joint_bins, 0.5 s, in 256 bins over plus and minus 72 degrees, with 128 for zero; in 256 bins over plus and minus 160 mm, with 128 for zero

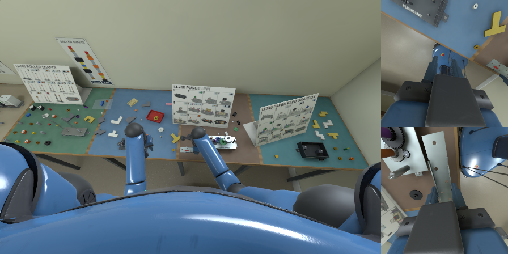R joints -30 5 89 0 -93 121, 413 -21 881, 0 0 -100, -100 1 0, 35. L joints 9 -8 117 0 -108 8, 375 265 960, 0 0 -100, 30 -95 0, 33. Torso joints 817. Base. Camera 96 3 1726, 50 2 -87, 5 -100 0

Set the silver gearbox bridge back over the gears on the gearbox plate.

149 129 143 128 112 107 3 128 128 128 128 128 128 91 128 128 128 128
